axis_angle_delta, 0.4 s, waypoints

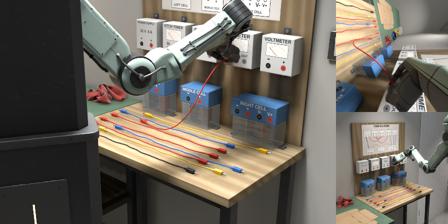R 393 -632 267, 40 -62 -68, 84 54 0, 0, tips 23 43 128, 25 68 131, 8 55 76, -13 52 67. Base. Camera -955 -41 592, 91 -26 -33, -27 -96 0

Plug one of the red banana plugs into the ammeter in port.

position: 0.4 -0.8 0.0; rotation: -0.02 0.04 -1.00 0.9; gripper: 0.0; thumb: 0.3 2.6 -1.5; index: 0.6 -2.6 -1.9; middle: 0.0 0.0 0.0; ring: 0.0 0.0 0.0
base: 0.0 0.0 0.0
